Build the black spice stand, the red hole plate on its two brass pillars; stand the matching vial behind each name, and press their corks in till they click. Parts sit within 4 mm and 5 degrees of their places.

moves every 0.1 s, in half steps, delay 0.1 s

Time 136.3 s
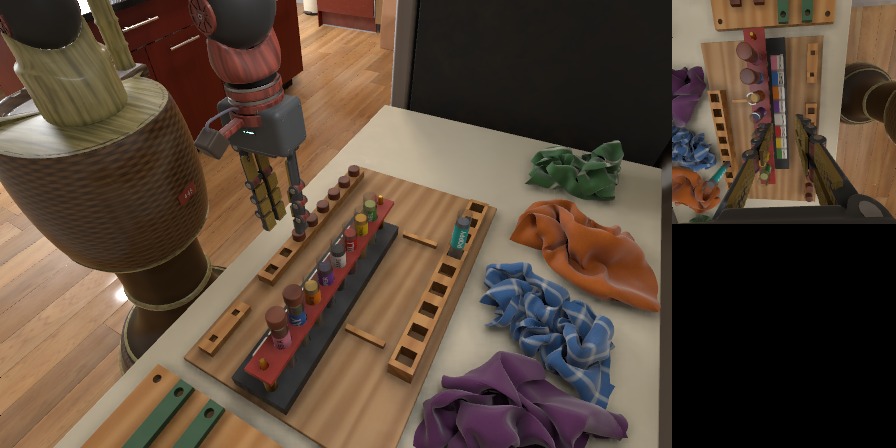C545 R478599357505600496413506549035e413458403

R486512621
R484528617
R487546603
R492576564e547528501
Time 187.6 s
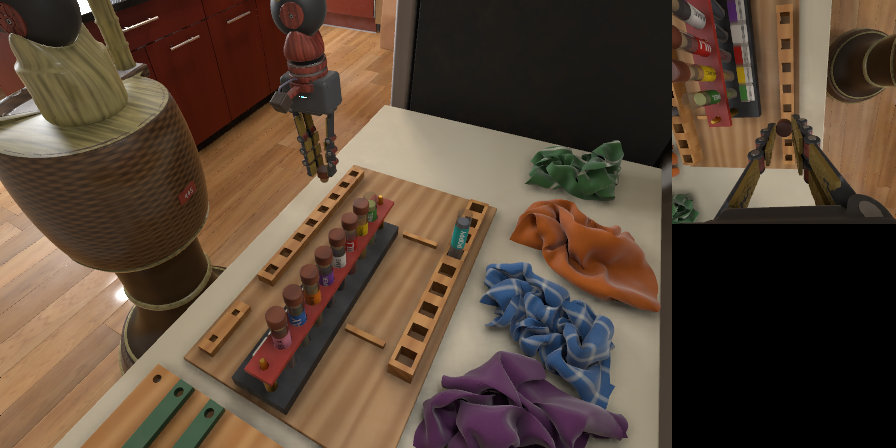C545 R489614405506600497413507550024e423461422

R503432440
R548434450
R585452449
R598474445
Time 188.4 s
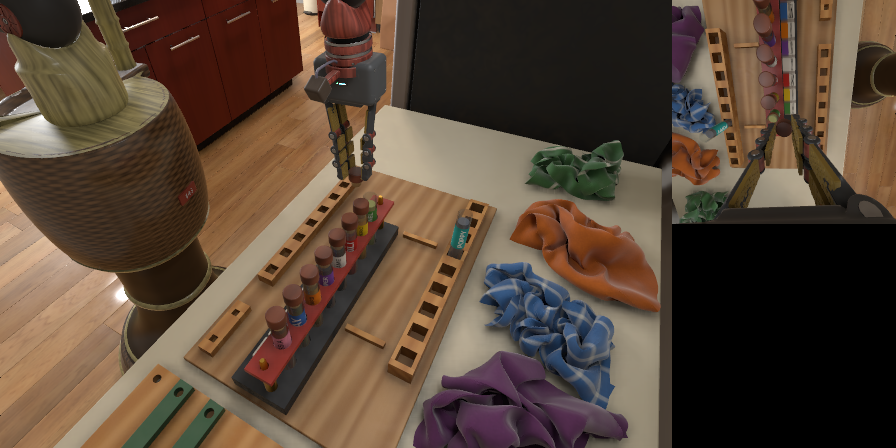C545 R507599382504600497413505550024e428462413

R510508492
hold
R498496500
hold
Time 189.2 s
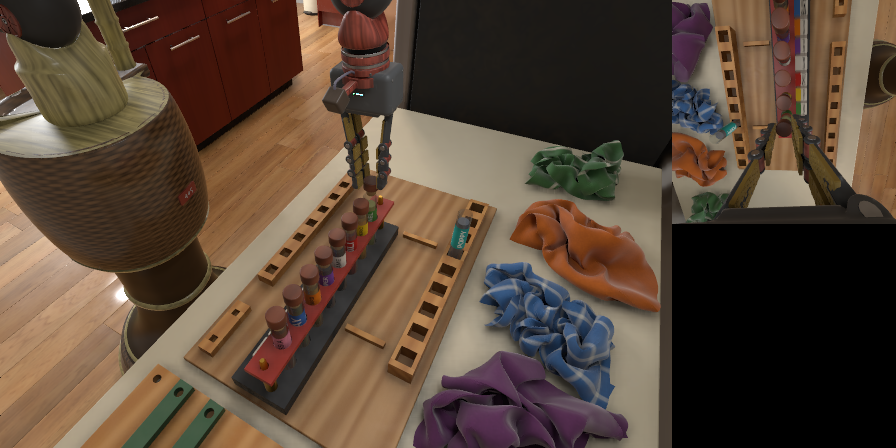C545 R511602379505600496413507550024e431465412

R498522502
R496528499
R496526499
R494520501
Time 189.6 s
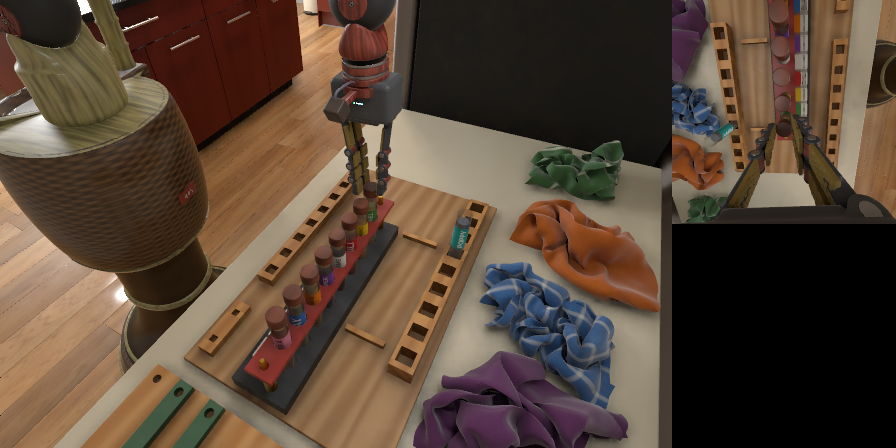C545 R511606380505600496413506549024e433467411

R491522502
hold
hold
R498510500
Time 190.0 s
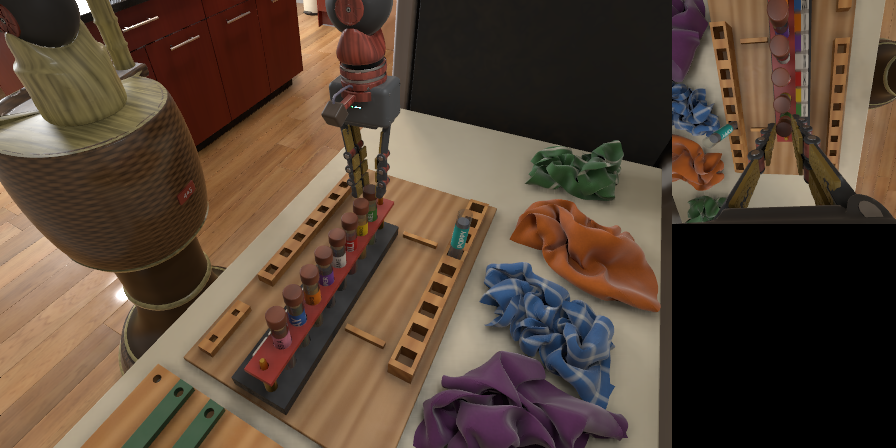C545 R511606380506600496413507549024e434467411

R498502500502500500511
R498500500
hold
hold
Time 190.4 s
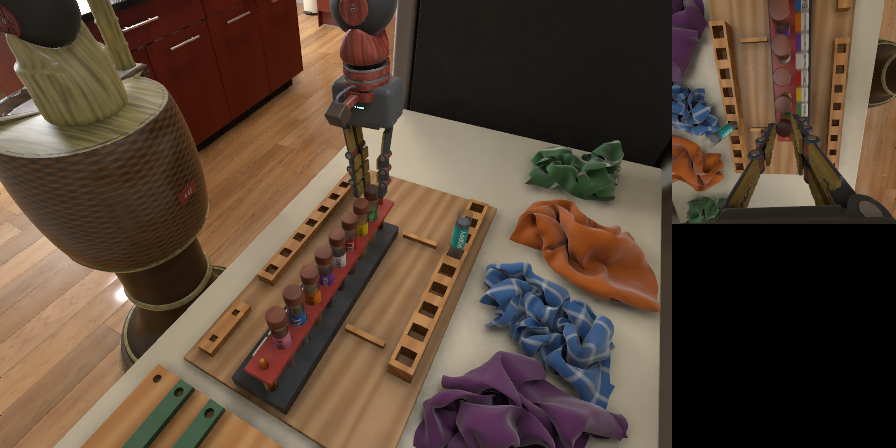C545 R512606380505600496413506550024e434468411

hold
hold
hold
hold
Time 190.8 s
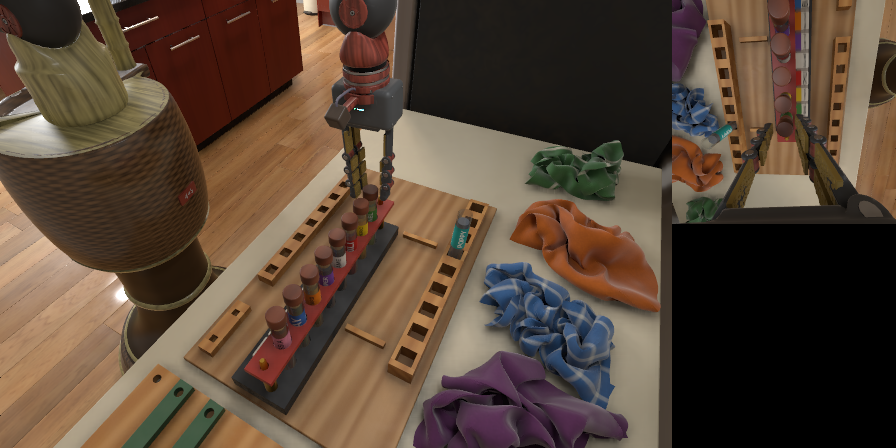C545 R512607380505600496413506550035e434468411

hold
hold
R498472500
R496444501500500500534
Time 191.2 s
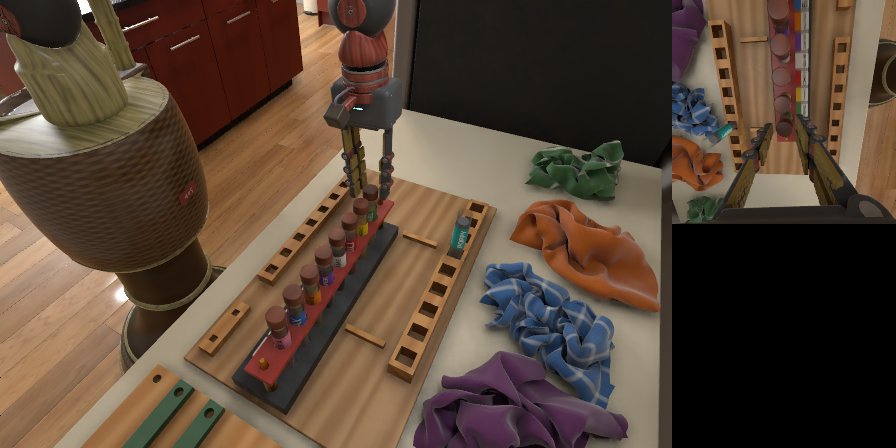C545 R511607380505600497413506550035e433467411

R482410507
R464398518
R444404530
R432428538
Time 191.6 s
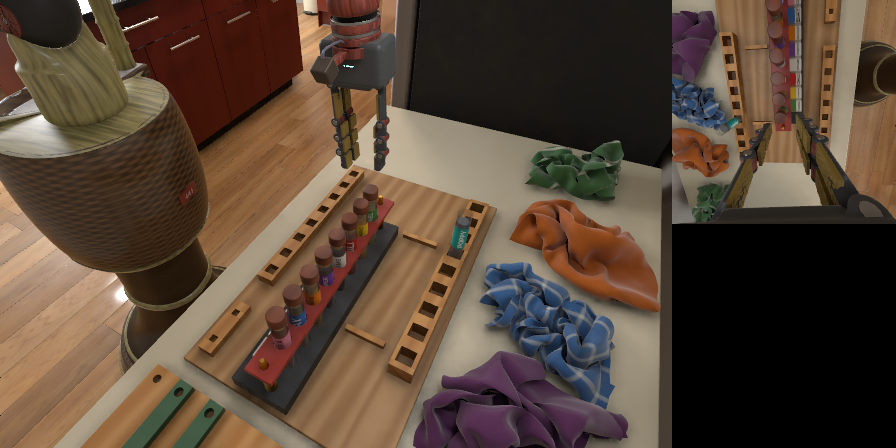C545 R507590382506600496413507550043e425460414

R439458533
R455476524
R475490512
hold
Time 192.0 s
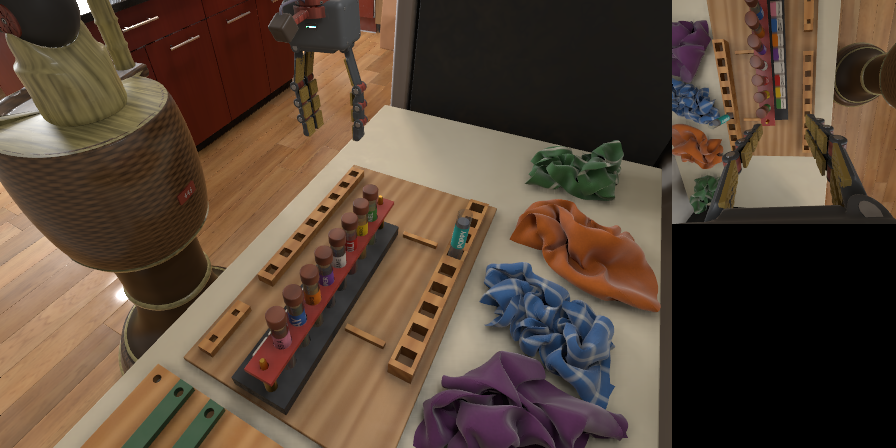C545 R497582388506600496413507549069e412452420

hold
hold
hold
hold
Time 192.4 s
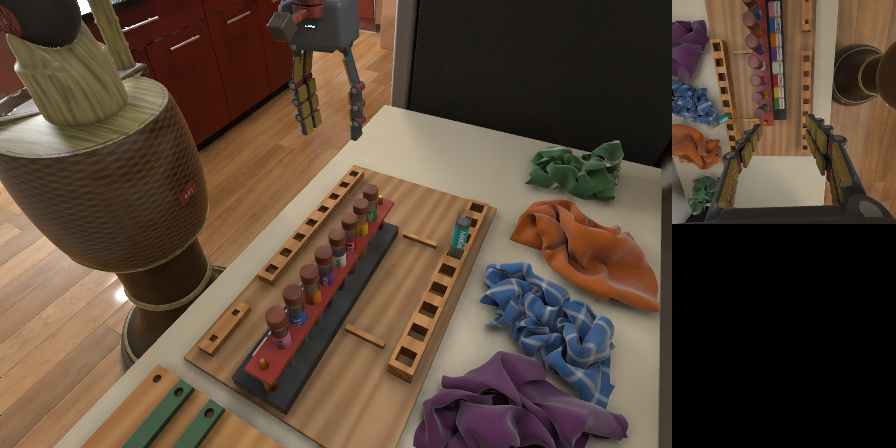C545 R496582388505600496413506550070e412452420

hold
R498498500
hold
hold
hold
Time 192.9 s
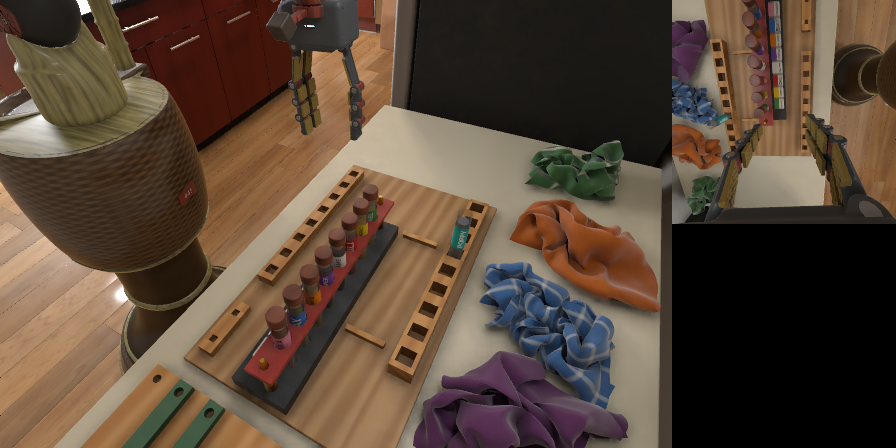C545 R496582388505600496413506550069e412452420

hold
hold
hold
hold
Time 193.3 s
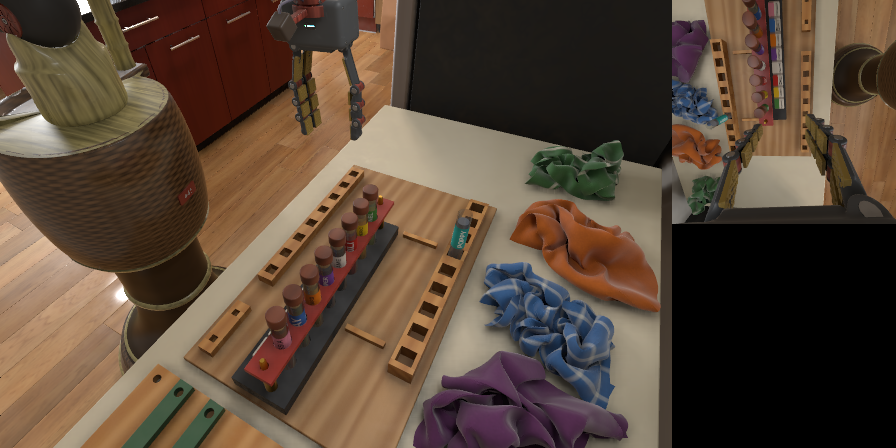C545 R496582388505600496413506550070e412452420

hold
hold
hold
hold
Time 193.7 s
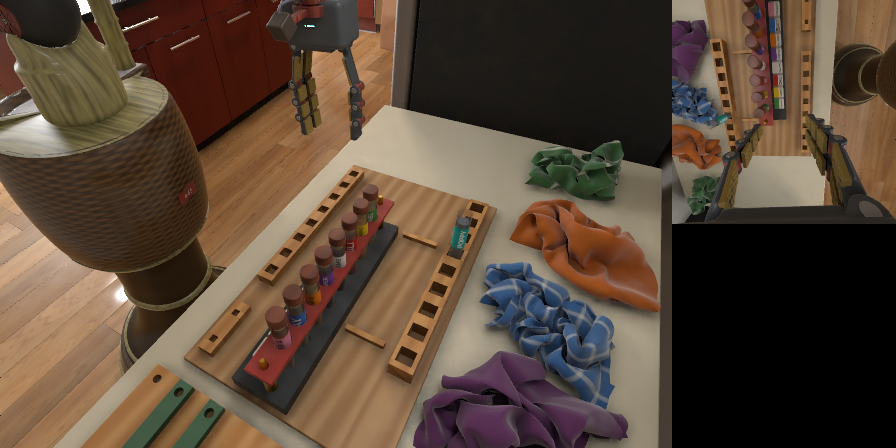C545 R496582388505600496413506550070e412452420

done
